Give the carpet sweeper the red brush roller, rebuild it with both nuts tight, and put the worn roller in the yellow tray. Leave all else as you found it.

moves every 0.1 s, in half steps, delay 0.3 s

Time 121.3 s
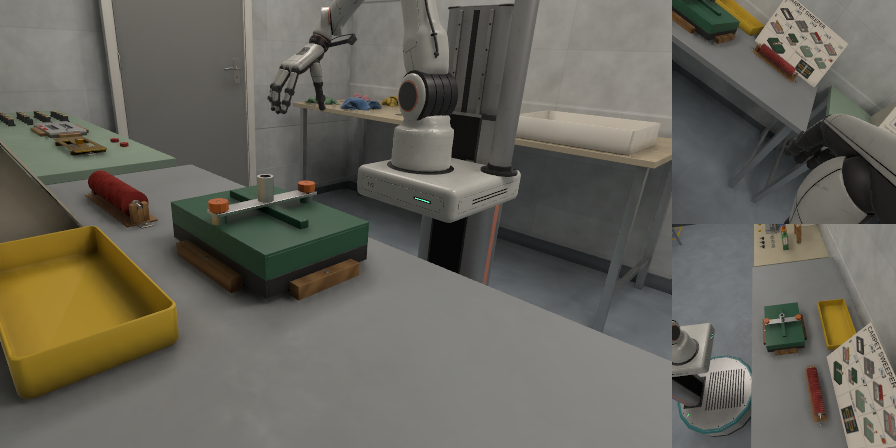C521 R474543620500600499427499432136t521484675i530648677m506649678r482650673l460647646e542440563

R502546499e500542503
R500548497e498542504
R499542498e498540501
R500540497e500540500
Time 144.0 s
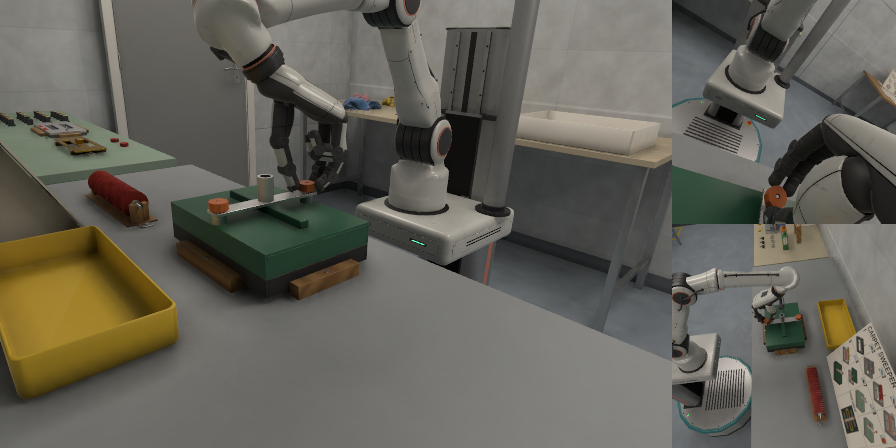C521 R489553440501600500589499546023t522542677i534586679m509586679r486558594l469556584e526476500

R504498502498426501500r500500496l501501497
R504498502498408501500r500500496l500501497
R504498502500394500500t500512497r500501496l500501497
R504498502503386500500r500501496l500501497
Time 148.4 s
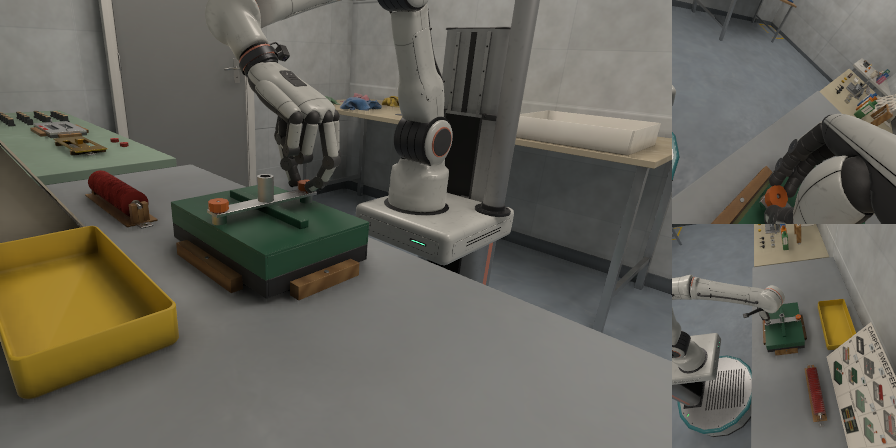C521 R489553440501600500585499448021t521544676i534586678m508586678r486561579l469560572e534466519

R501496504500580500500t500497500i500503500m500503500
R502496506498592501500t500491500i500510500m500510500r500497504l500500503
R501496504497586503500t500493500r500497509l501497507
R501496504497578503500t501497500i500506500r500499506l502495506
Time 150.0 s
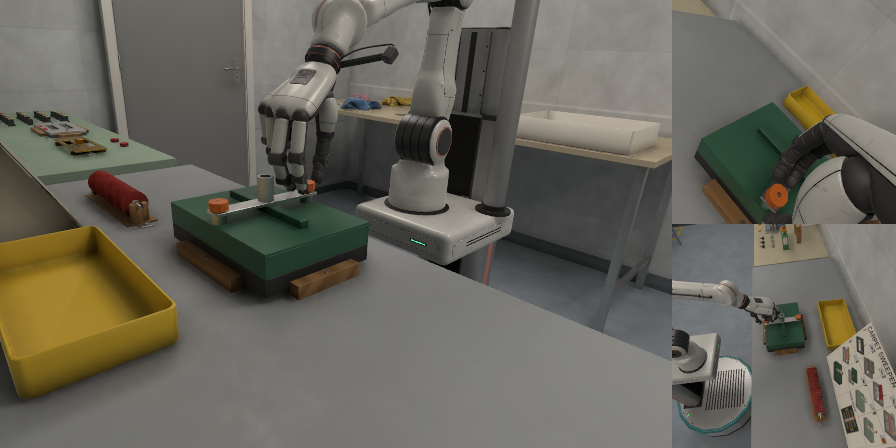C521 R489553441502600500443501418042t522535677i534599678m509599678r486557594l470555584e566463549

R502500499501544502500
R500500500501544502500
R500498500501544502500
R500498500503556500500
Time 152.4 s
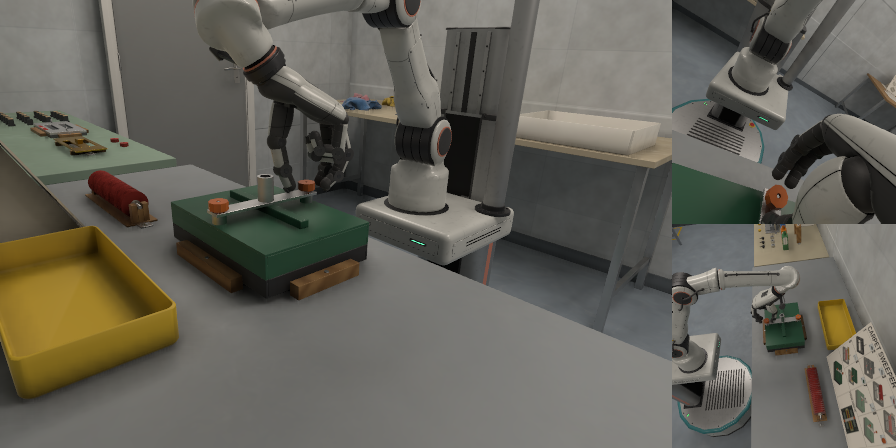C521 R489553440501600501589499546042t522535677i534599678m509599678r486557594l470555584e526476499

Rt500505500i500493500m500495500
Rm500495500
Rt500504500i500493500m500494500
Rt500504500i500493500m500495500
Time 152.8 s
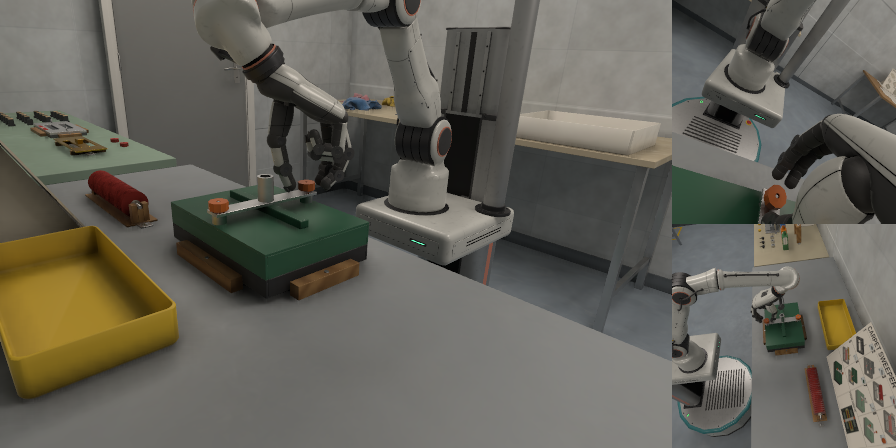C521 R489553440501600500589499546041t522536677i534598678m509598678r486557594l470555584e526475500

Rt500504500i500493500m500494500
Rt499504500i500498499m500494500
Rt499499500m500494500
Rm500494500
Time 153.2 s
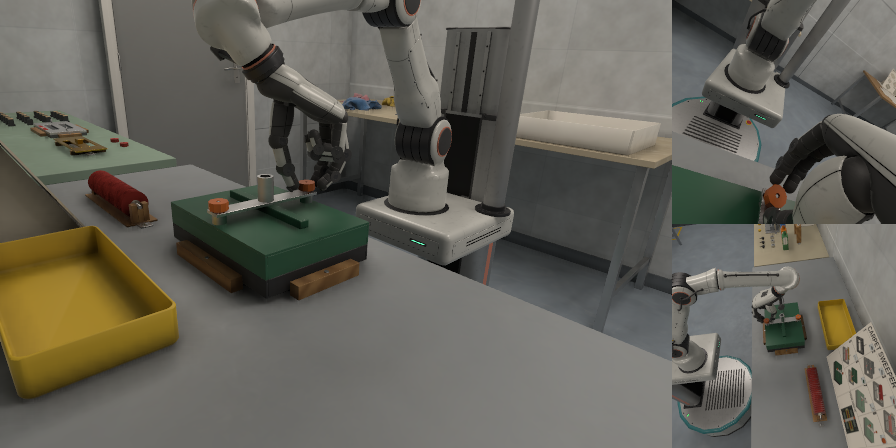C521 R489553440501600500589499546027t522541677i534589679m509590678r486557594l470555584e526475500

Rt500502499i499498499m500499499
Rt501508498i499496499m499498498r500500498l500500499
Rt501512497i499494498m499496497r500500496l501500496
R500498503500494500500t501513497i499492498m499494497r500500496
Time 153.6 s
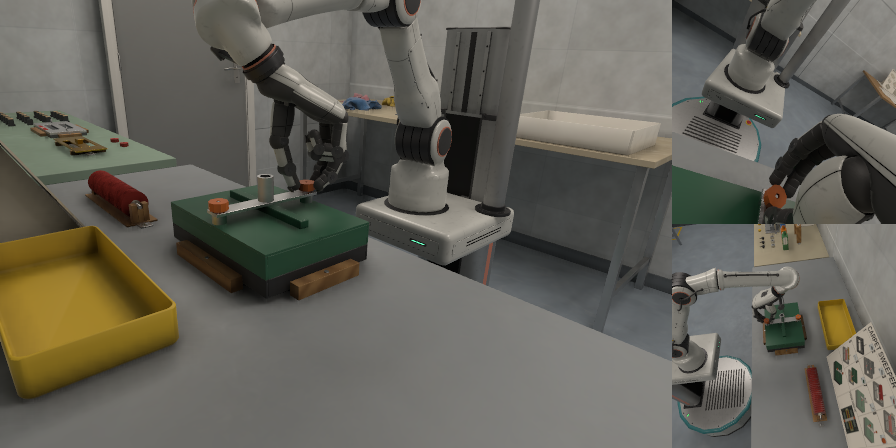C521 R489553440501600500589499546022t521542677i534588678m509584679r486557594l470555584e526475500

R500498503500464500500m500494498r500500496l501501496
R501498502500432500500r500500496l501501496
R503498503498412501500r500500496
R503498503500398503500r500501496l500501497
R503498503501388502500r499501496l500501497
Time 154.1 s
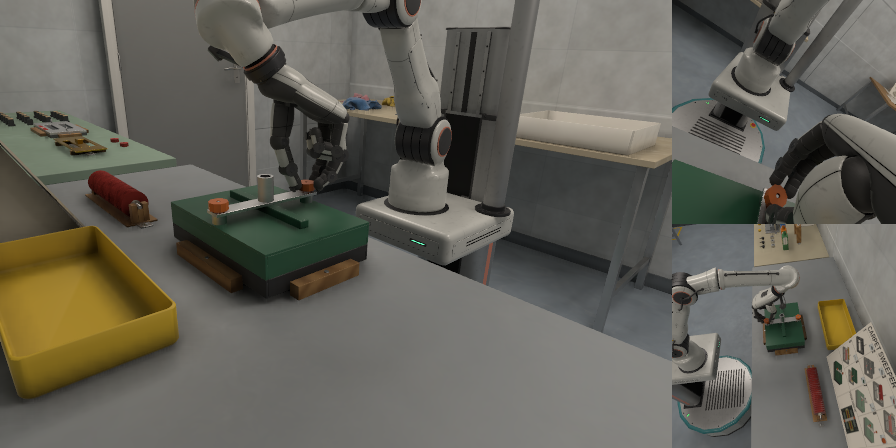C521 R489553440501600500579499561019t521545676i534588678m509584678r486557589l470556579e527476497

R501498502503384503500
R500498503503386503500m500495498r499501497l500501497
R501498504501384502500
R500498503500384503500r500502498l500501498
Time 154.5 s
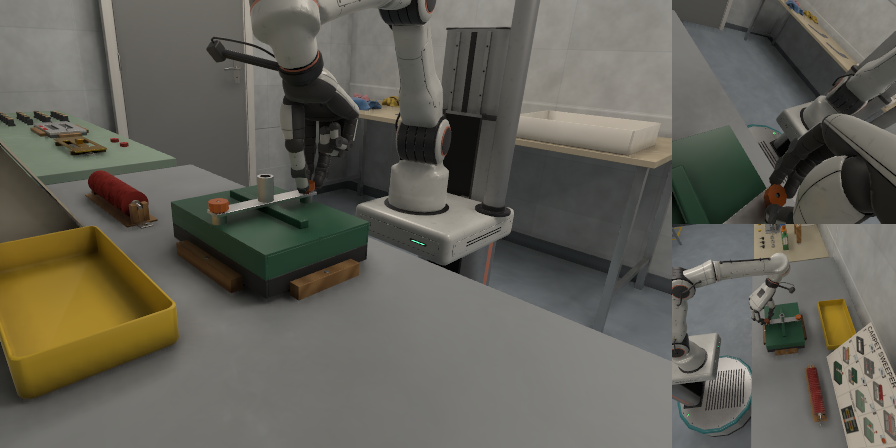C521 R490553440502600499523501597019t521545676i534587678m509583678r486558584l470557576e535473498

R500498503498388501500
R501498502498392501500r500502498
R501498502498394501500
R503500503497398503500
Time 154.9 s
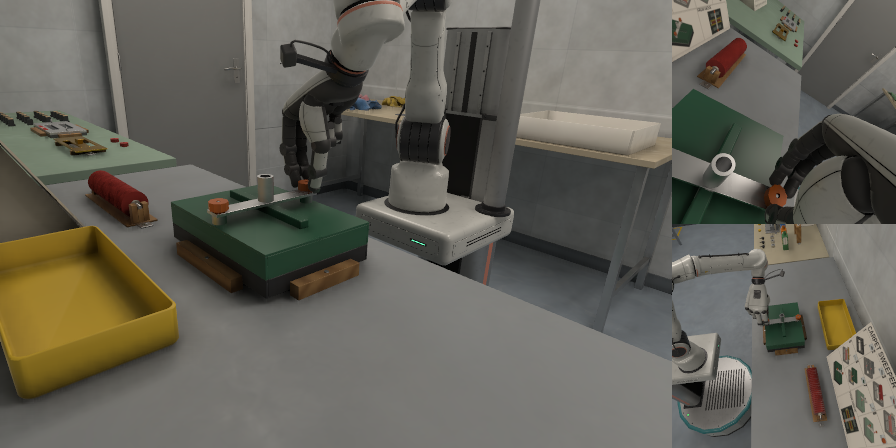C521 R490553441501600500440500580019t521545676i534587678m509584678r486559581l469559573e547465512

R503500503496406501500
R503500503496416501500
R501500502496422501500
R504500502497436500500
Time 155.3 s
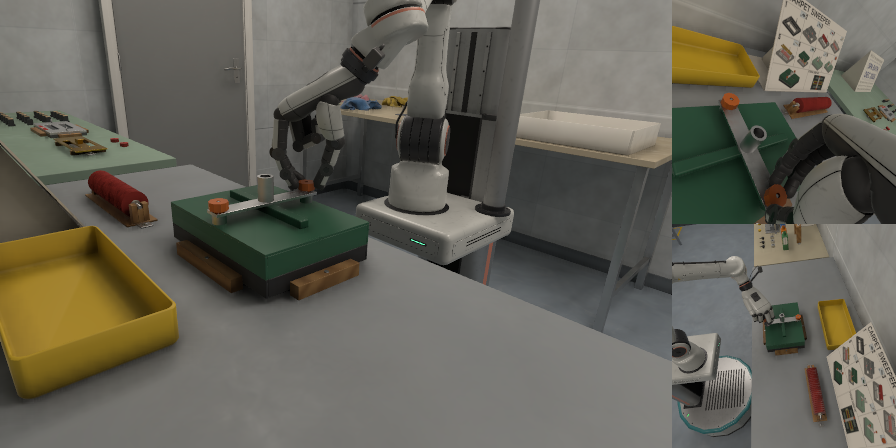C521 R489553441501600502401501512019t521545676i534587678m509584678r486560579l469559572e556461536

R504500502497452500500
R504500502496458498500
R504500502496458498500
R503500503497458500500
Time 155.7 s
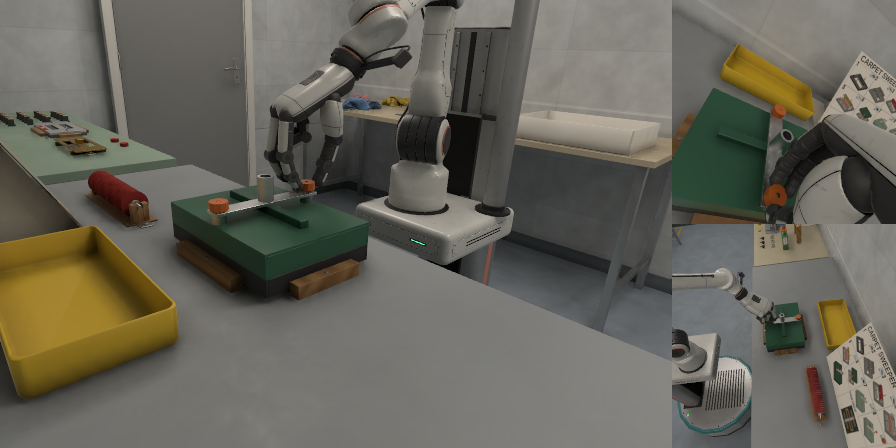C521 R489553441500600502411501455019t521545676i534588678m509584678r486560579l469559572e562462548

R503500503497458500500
R501500502499460498500i498491497r499501500
R501500502499460498500
R504500502499460498500
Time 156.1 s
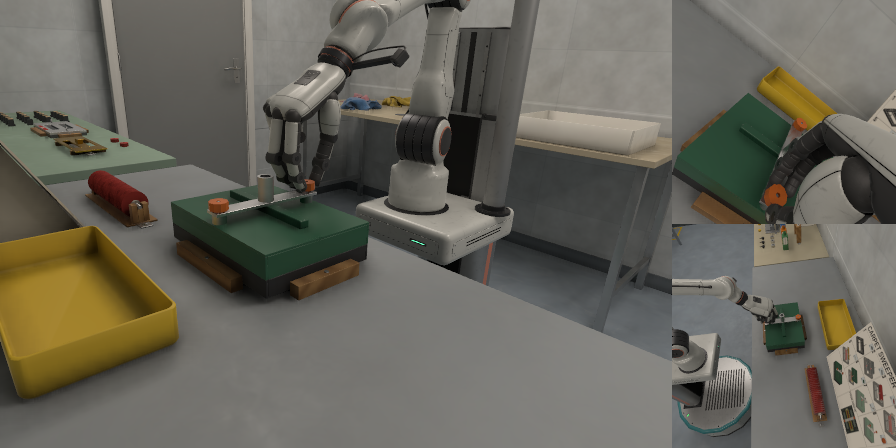C521 R489553441500600501433500426019t521546676i534588678m509584678r486560579l469559572e566463550

R503500503499460498500
R501500502497458497500
R501500502499454496500
R503498500500448497500
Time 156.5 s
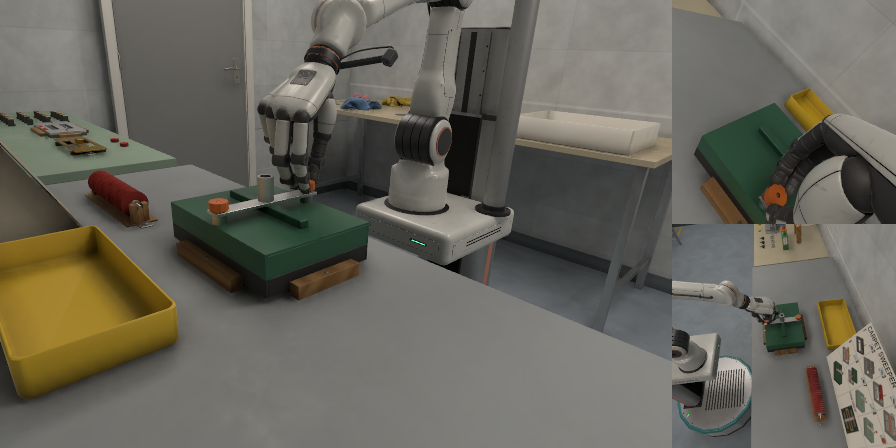C521 R488553441499600501456500410019t521546676i533588678m509584678r485561580l469559572e566462547

R503498500499446498500
R501500502497444497500
R501498502500436497500
R501498502503424497500
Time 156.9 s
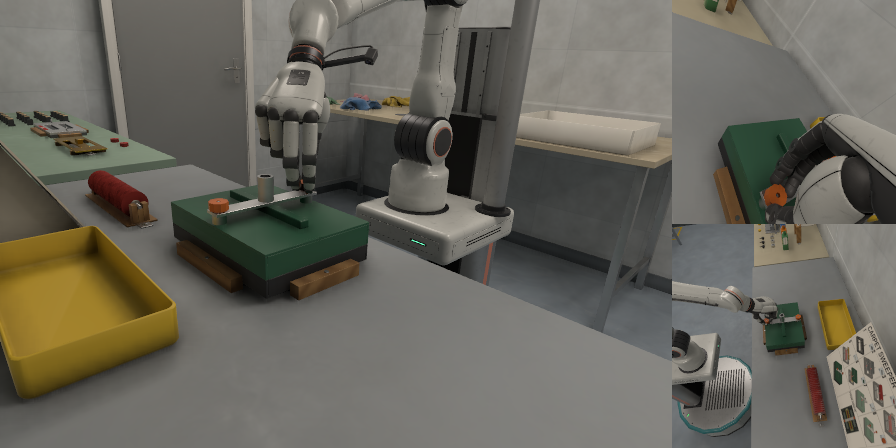C521 R488553441499600500490500400019t521546676i533588678m509584678r485561580l469559572e561462541

R501500502502418496500
R501500502500410497500
R503498500502408499500
R500498500503436497500
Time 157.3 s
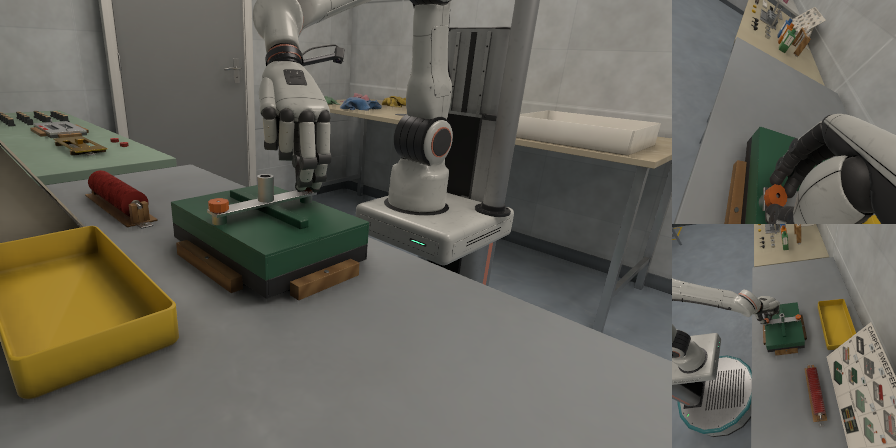C521 R488553440499600499547500412019t521545676i533588678m509584678r485561580l469559572e545462528

hold
R501500502503496497500
hold
Rt501509498i499492498m500496499
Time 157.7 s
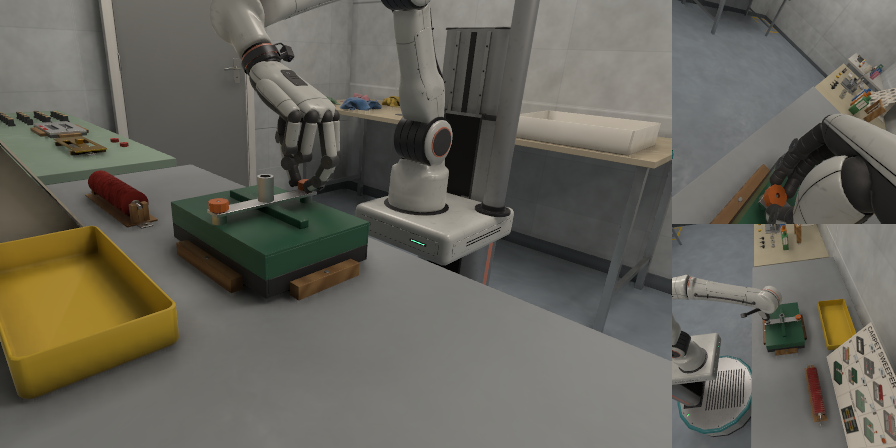C521 R488553440500600498585499447019t521545676i533588678m509584678r485561580l469559572e535466519

R501498504500504500500t500504499i500497499m500499499
R501498504500506500500t500499500i500501500m500501500
R501498504500508500500m500501500
R501498504500510500500t500498500i500502500m500502500
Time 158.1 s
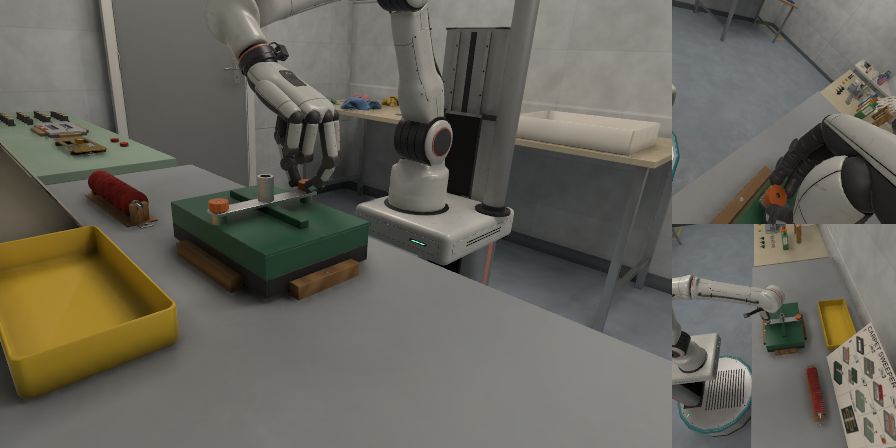C521 R489553440501600500586499449019t521545676i534587678m509584678r485561580l469559572e534466518

R501498504500538500500t501498500i500502500m500502500
R501498504500576500500t501496500i500504500m500505500r500500501l500500501
R501496504498590501500t500492500i500508500m500513500r500500504l500499502
R501494504497586503500t500494500m500513499r500499506l501497507
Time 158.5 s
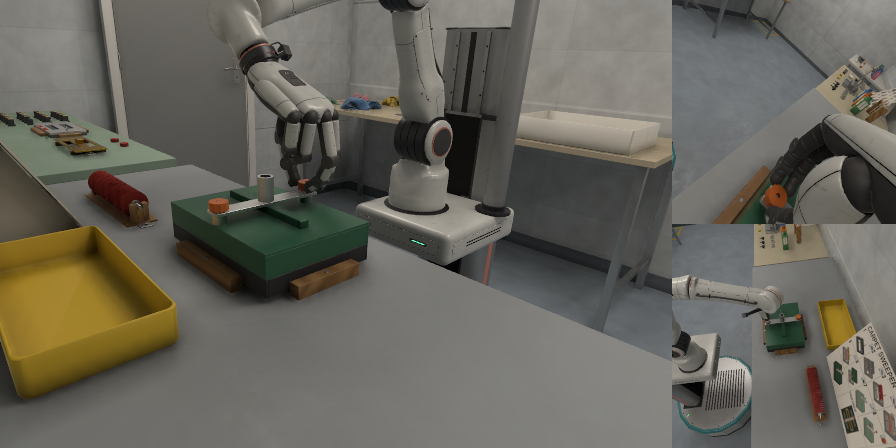C521 R488553440501600500583499444023t521543676i534589678m509586678r485561580l469559572e535466519

R503494503497582503500m500507500r500499504l501498505
R503496503498574504500m500501500r501496506l502497505
R503496503498562504500m500498500r500498506l501498504
R503496503497554503500r500499506
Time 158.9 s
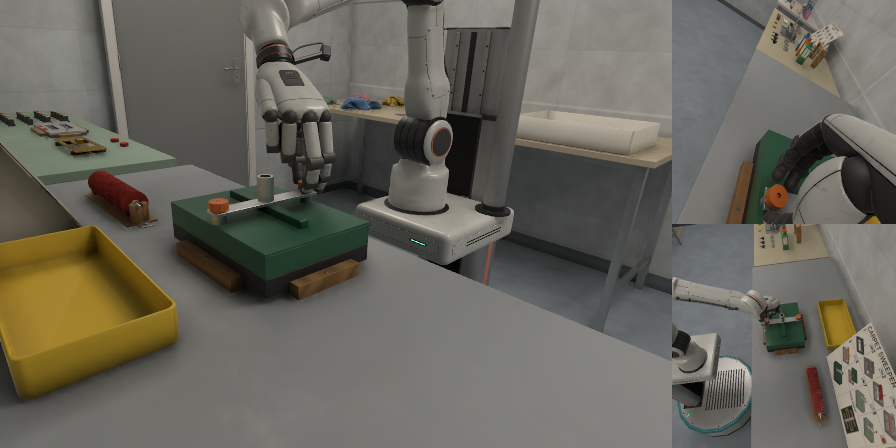C521 R488553440502600501538500407040t521536676i534597678m509598678r485560584l469557575e548462531

R500496503498552504500m500499500r500500503l501500502
R501498502500550503500r500500503l501501502
R501498502500546503500
R501498502498542504500r500500501l500501502
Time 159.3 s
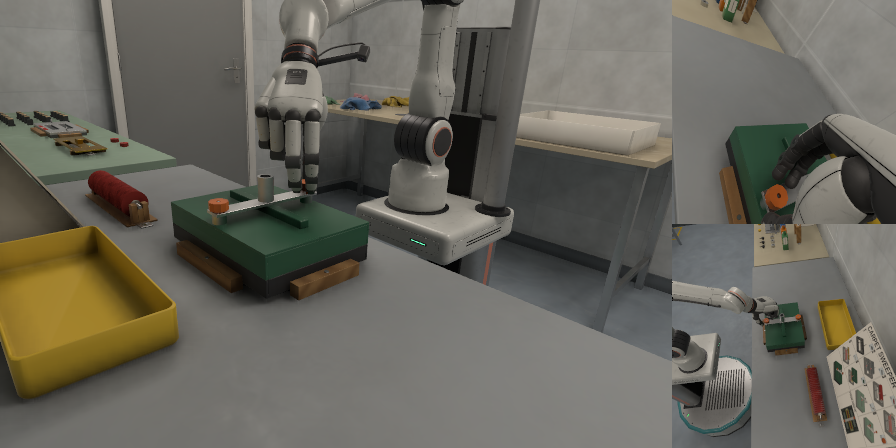C521 R489552441502600500489501401042t521535676i534598678m509598678r486557591l470554582e561461541

R503496500498542504500
R503498500498542501500
R502498499500540500500
R501498502501540502500
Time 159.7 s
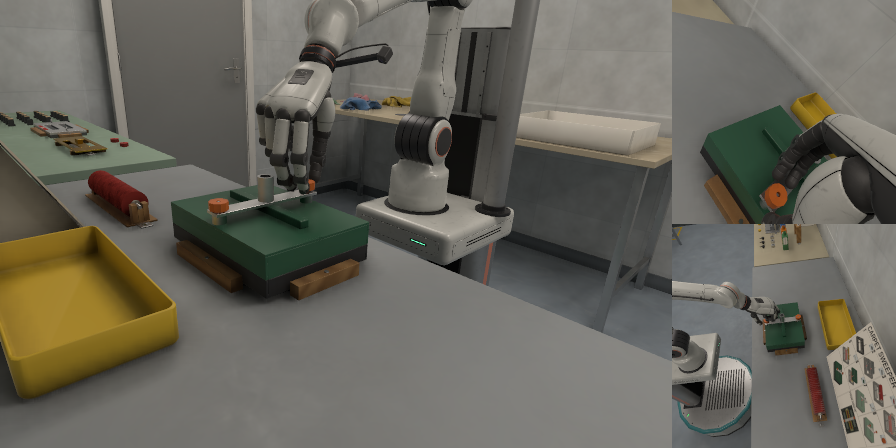C521 R489552441501600500455501411042t521535676i534598678m509598678r486557594l470555584e566462547

R501498502501542502500
R502498499501544502500
R502500499501544502500
R502500499501544502500
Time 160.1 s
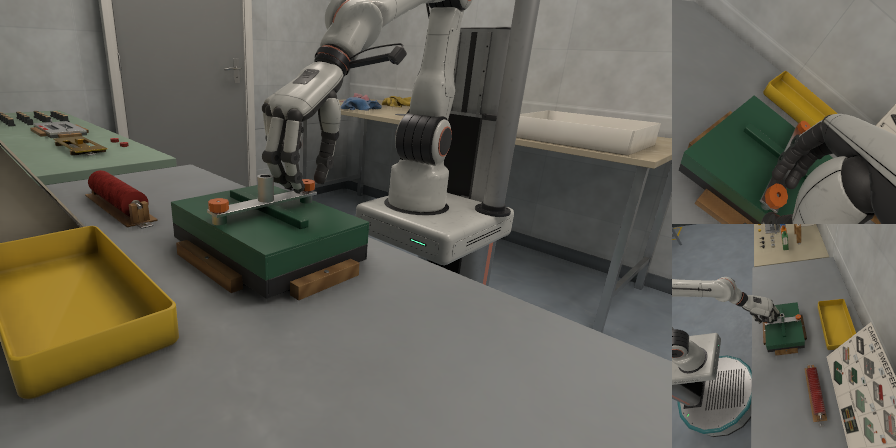C521 R489552441502600500429501430042t521535676i534598678m509598678r486557594l470555585e566463550

R500498500501554502500
R502498499501568502500
R502500499501578502500
R502500499503588500500
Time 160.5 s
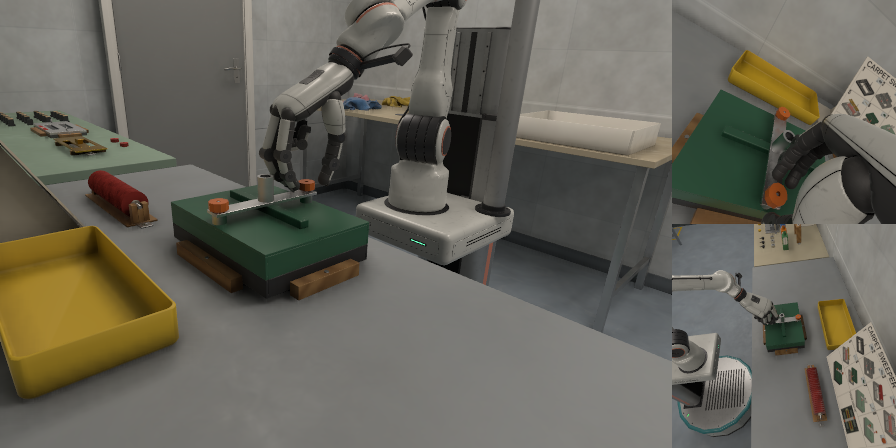C521 R489552441501600500409501458042t521535676i534598678m509598678r486557594l470555585e563462549

R500502497503598497500
R502502496503604497500
R500502497504608499500
R502502499503610497500
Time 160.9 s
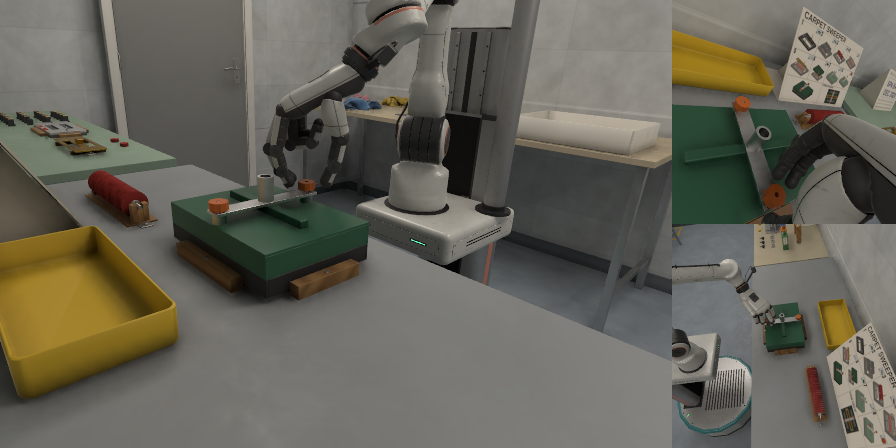C521 R489552441500600499403500524042t521535676i534598678m509598678r486557594l470555585e554462531

R500504500503612497500
R499502498503614497500
R499504498500612497500
R497504500500614497500
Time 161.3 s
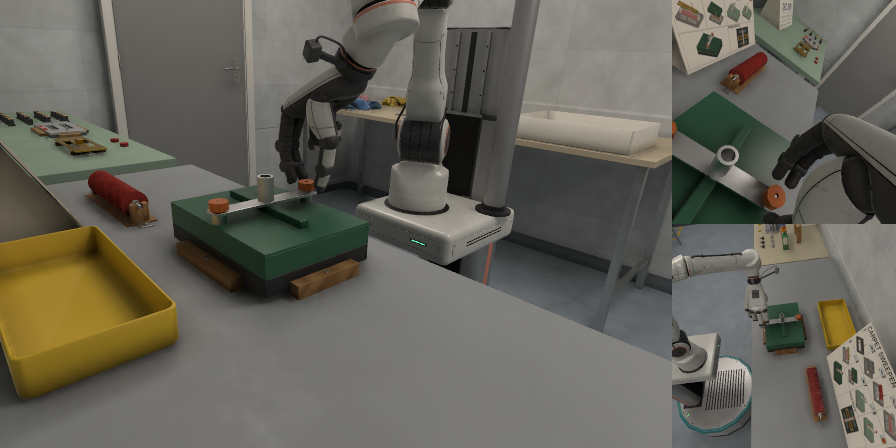C521 R490552441500600499452501588042t521535676i534598678m509598678r486557594l470555585e544467507

R498502501500616497500
R498502501497606497500
R497500503497594497500
R498498504497584497500
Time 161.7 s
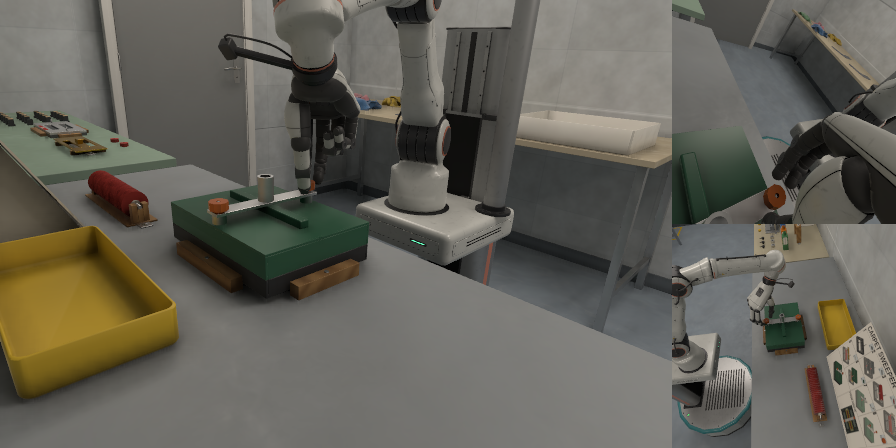C521 R490552440499600500526500596042t521535676i534598678m509598678r486557594l470556585e534474497

R500498503497556497500
R501496502496522498500
hold
hold
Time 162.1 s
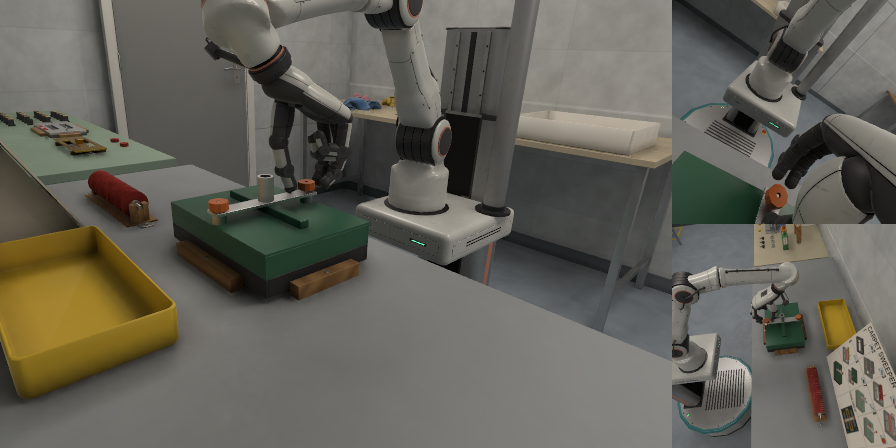C521 R489553440500600501584499554042t521535676i534598678m509598678r486557594l470555585e526476498

Rt500501500i500498500m500499500
R500500503500500500500t500504500i500495500m500495500
Rt500504500i500495500
Rt500504500i500495500m500495500
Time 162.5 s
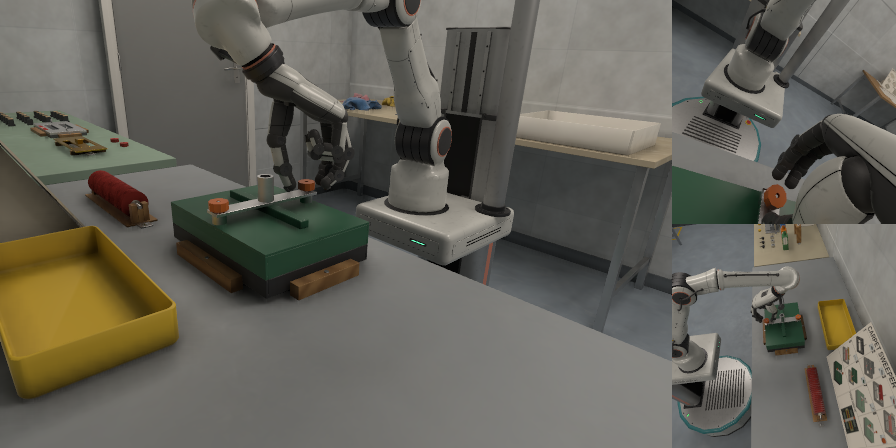C521 R489553440501600500589499545042t521535676i534598678m509598678r486557594l470555585e526475500

Rt500504500i500495500m500495500
Ri500495500m500495500
Rt500504500i500495500m500495500
Rt500504500i500499500m500495500
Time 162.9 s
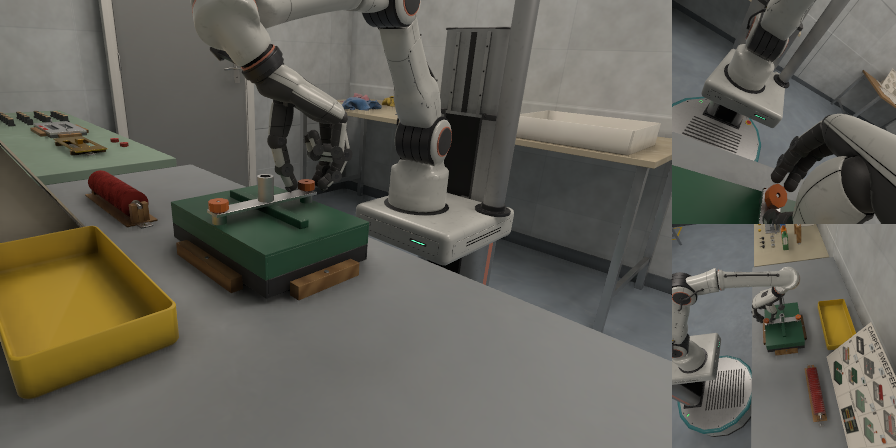C521 R489553440501600500589499545031t521540676i534592678m509592678r486557594l470555585e526476500

Rt500504500m500495500
Rt500499500m500495500
Rt500502499i499496499m500499499
Rt500507498i499494498m500498498r500500497l500500498
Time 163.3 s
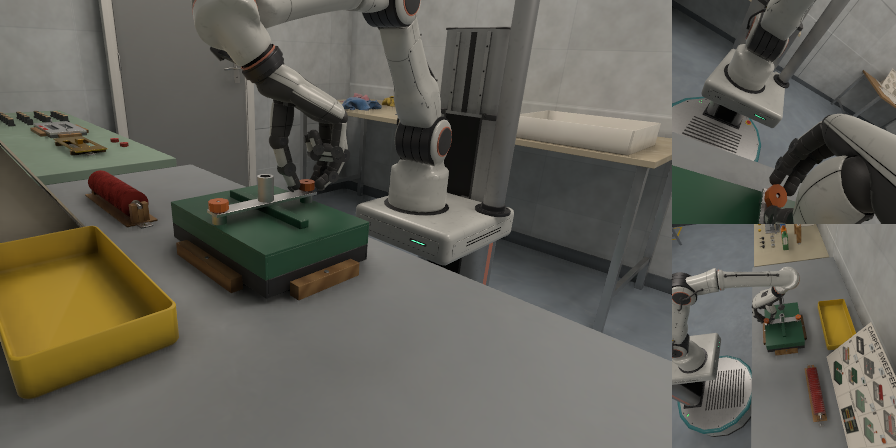C521 R489553440501600500589499545023t521543677i534589679m509586678r486557594l470555585e526475500

R500498503500498500500t501510498i499494498m500497498r500500496l501500496
R501498502500470500500r500500496l501501496
R501498502498436501500t501508498r500500496l501501496
R503498503498416501500i499494499r500500496l501501496
R503498503501402502500t500509497m500496498r500501496
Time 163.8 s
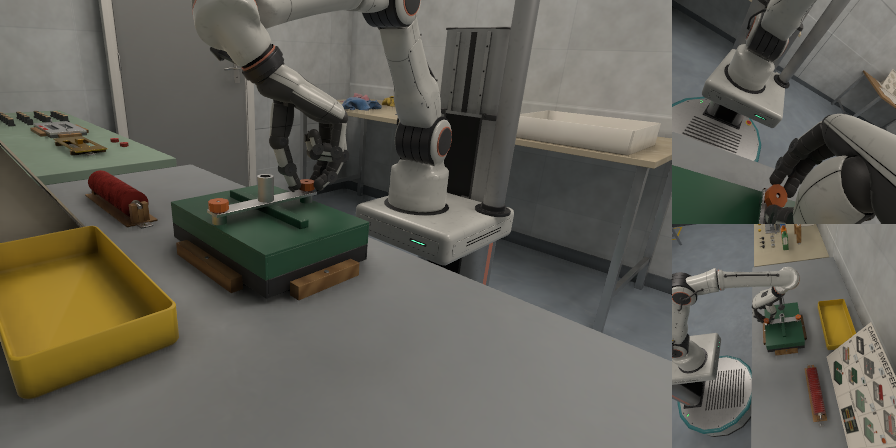C521 R489553440501600500588499548020t521545676i534588678m509585678r486557591l470556582e526476499

R503498503501390502500t500511497i499493498m499495498r500501496l500501497
R503498503501384502500i499493498r500501496l500501497
R503498503501382502500m500495498r499501496l500501497
R503498503503384503500r499501497l500501497
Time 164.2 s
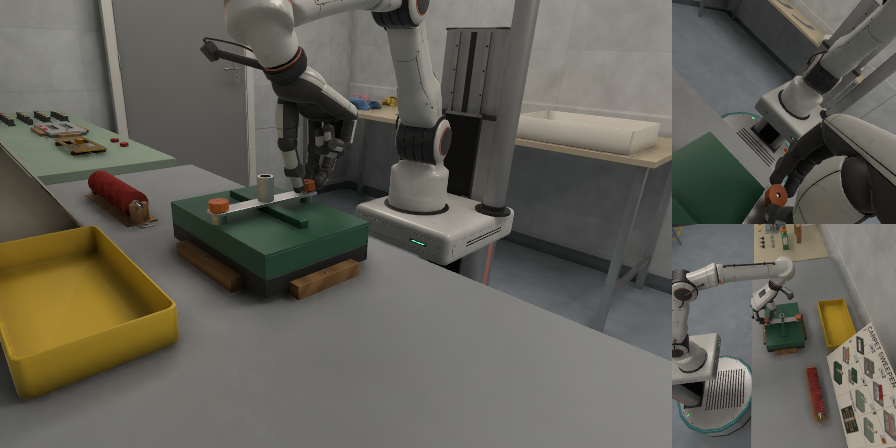C521 R489553440501600499538501592020t522545676i534588678m509585677r486558586l470557577e534474497

R501496504500386503500r499501497
R501498504498388501500
R501498504498390501500r500502499l500501499
R503498503497394503500
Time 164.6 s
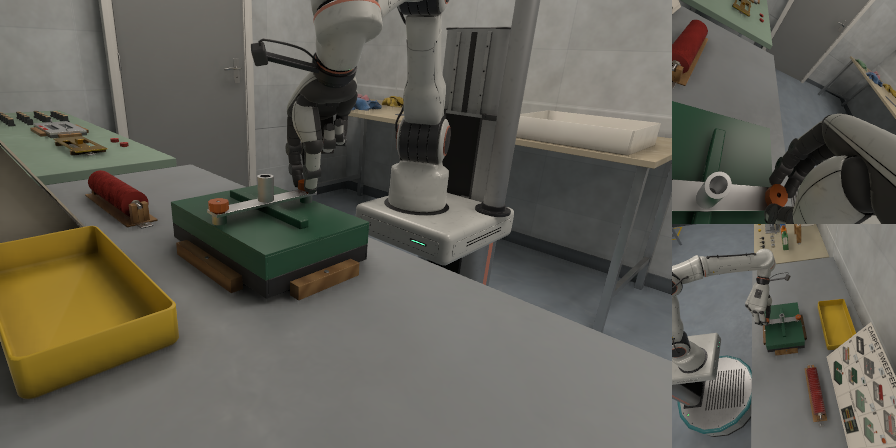C521 R490553440502600500462501593019t522545676i534588678m509584677r486559581l470558574e544468506

R501498504497400503500
R501498504497406503500
R503498503496412501500
R503498503496418501500
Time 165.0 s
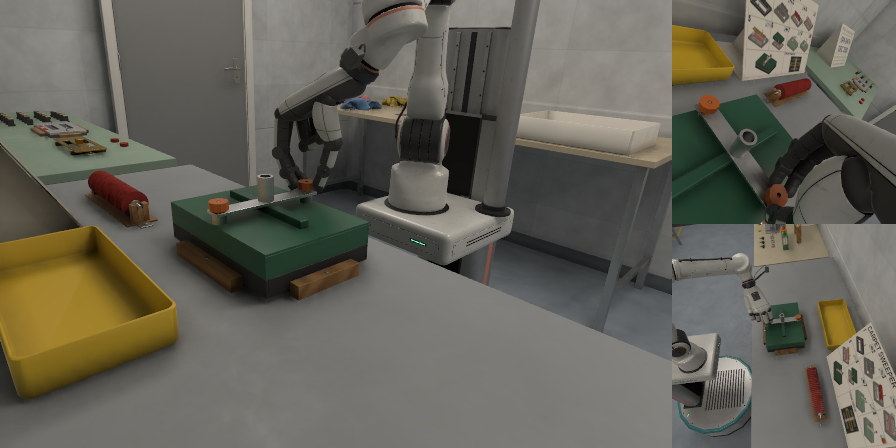C521 R489553441502600501406501534019t522545676i534587678m509584677r486560580l469560572e553462529

R503498503497432500500
R501498502497448500500
R501498502496456501500
R501498502496458501500
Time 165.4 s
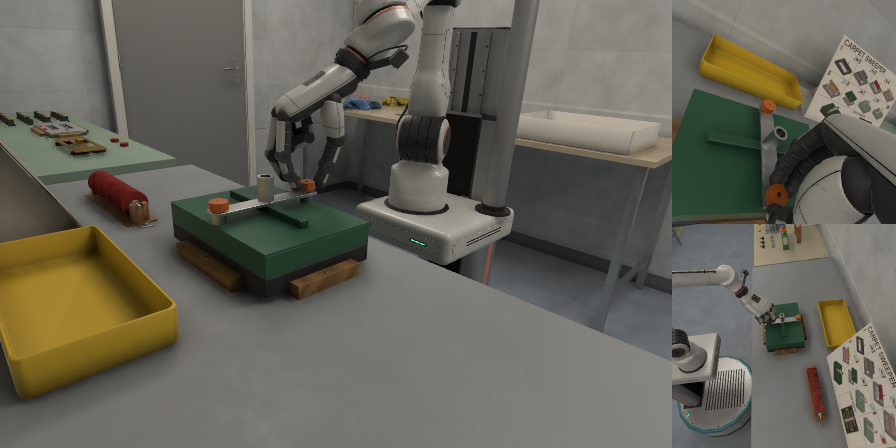C521 R489553441501600501406501467019t522546676i534588678m509585677r486560580l469560572e561462547

R501498502497458500500
R501498502499458498500
R501498502499460498500
R501498502497460500500
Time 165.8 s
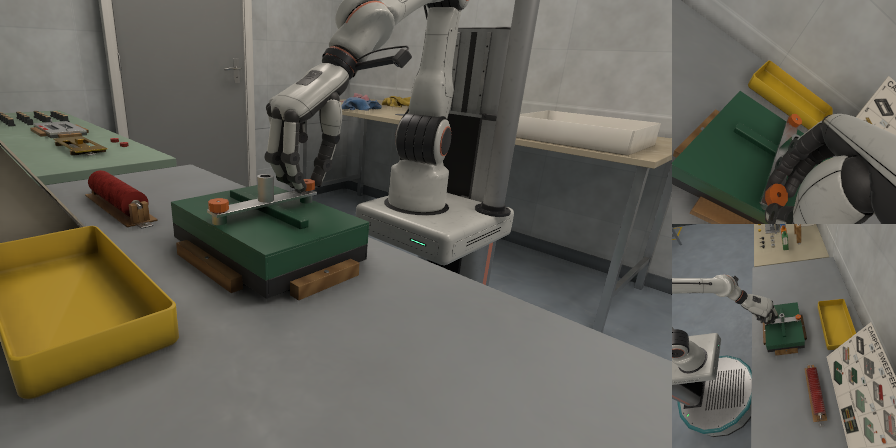C521 R489553441500600501424501435019t521546676i534588678m509585677r486560580l469560572e565463550

R501498502497460500500
R501498502497460497500
R500498500497458497500
R500498500499454498500
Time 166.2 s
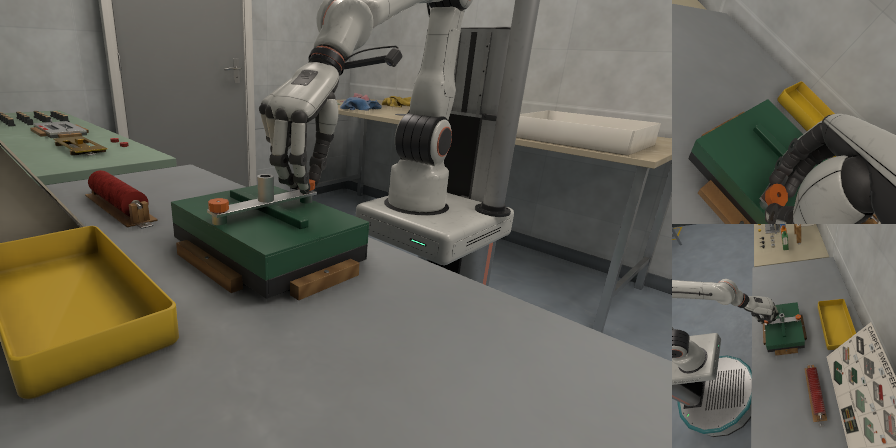C521 R489553441500600501448501415019t521546676i534588678m509585678r486560580l469560572e566463549

R500498500499450498500
R500498500499446498500
R500498500500444497500
R500498500500438497500
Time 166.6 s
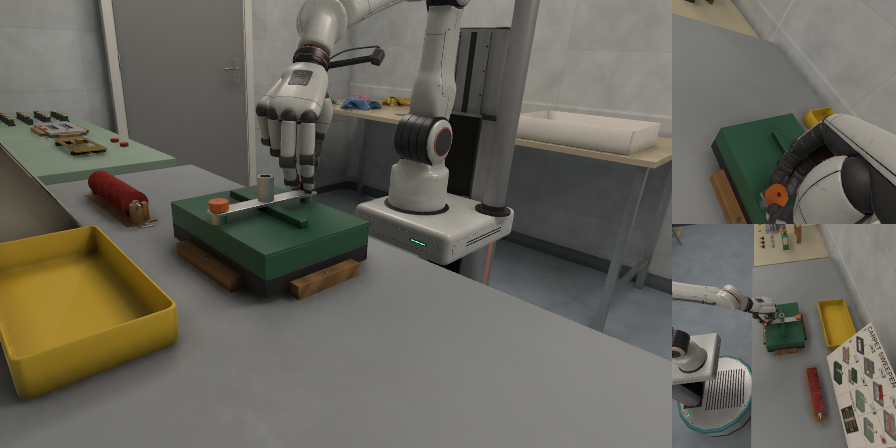C521 R489553441500600500479500402019t521546676i534588678m509585678r486560580l469560572e563462543

R500498500502426499500
R500498500502418499500
R502498499502410499500
R502498499502406499500
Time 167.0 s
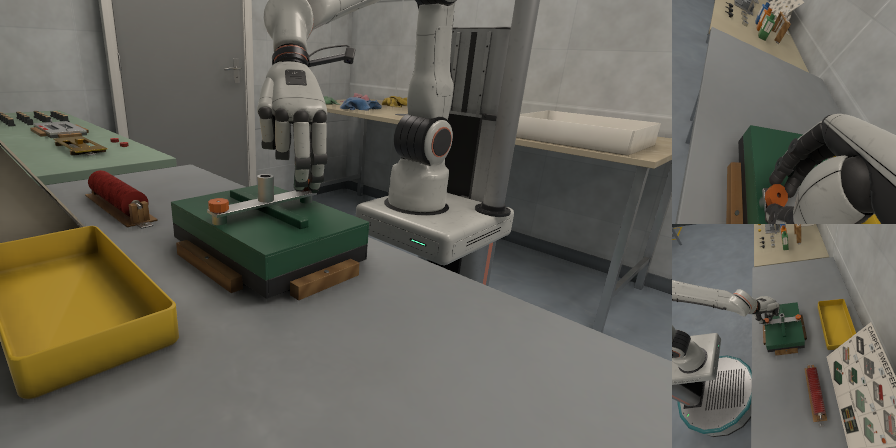C521 R488553440500600499530499405019t521545676i534588678m509585677r486560580l469560572e550462532

R500498500502432496500
R500498500505472496500
hold
hold
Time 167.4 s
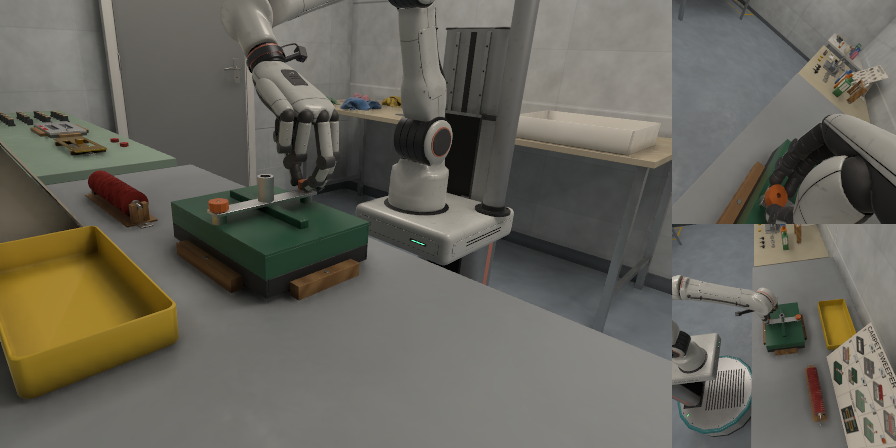C521 R489553440499600498579500439019t521545676i534587678m509584677r486560580l469560572e537465522

R501498502500504500500t500510497m500496498
R501498502500506500500t500504499i499497499m500498499
R500498503500508500500t500499500i500501500m500501500
R500496503500514500500
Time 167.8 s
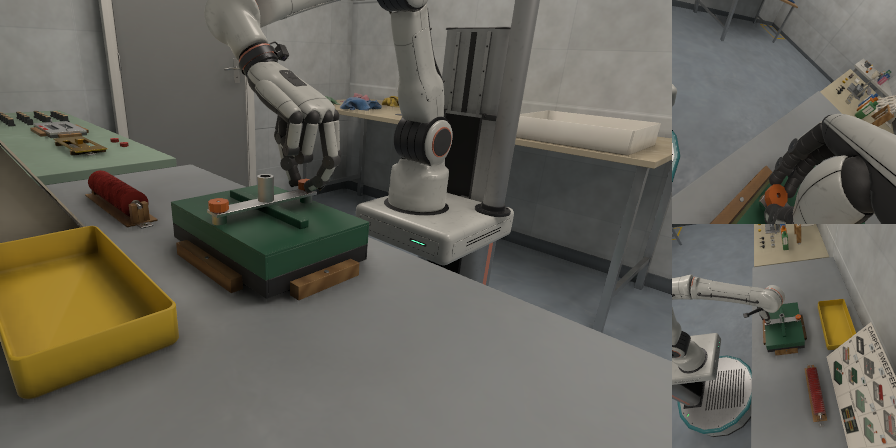C521 R488553440501600500586499449019t522545676i534587678m509584677r486560580l469560572e534466518

R501496504500546500500t500499500i500502500m500502500
R501496504498580501500t500498500i500502500m500502500
R502496506498590501500t501496500i500504500m500504500
R502496506497586503500t500491500i500509500m500511500r500500504l501498505
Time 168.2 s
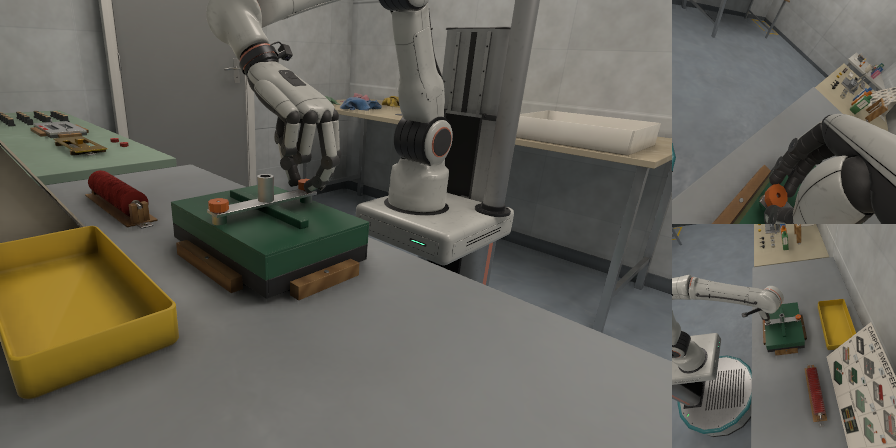C521 R488552440501600500582499443022t521544676i534589678m509586678r486560580l469560572e535466520

R501498504497580503500r500498505l500498504
R503496503497568503500t500496500i499504499r500497510l501497508
R503496503498558504500r500498507l500500505
R503498503498552504500r500501505l500501504
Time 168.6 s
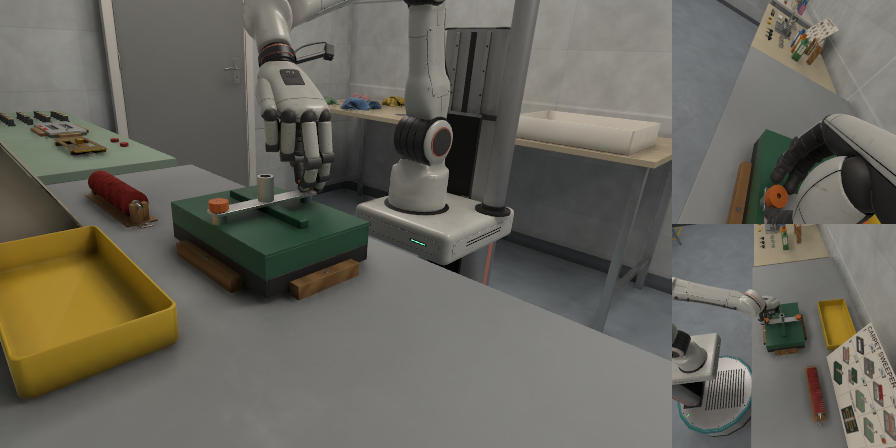C521 R488552440502600501534500406033t522538676i534594678m509592678r486560581l469559573e550462532

R500498503500552503500r500500503l500500502
R501498502500550503500r500500503
R501498502500546503500r500499502l501499502
R503498503500542503500
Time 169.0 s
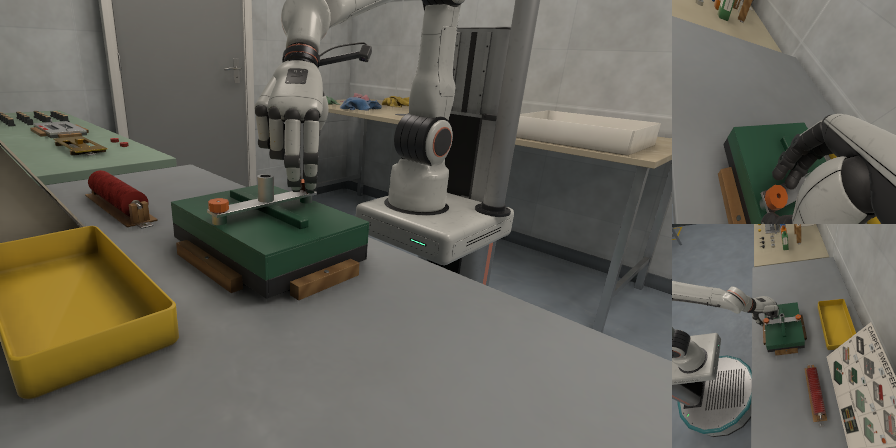C521 R489552441502600500487500401042t521534676i533598677m509598678r486558590l469558581e561462541

R501498502500540503500
R501498502500540503500l501499501
R501498502501540502500
R503500500501540502500
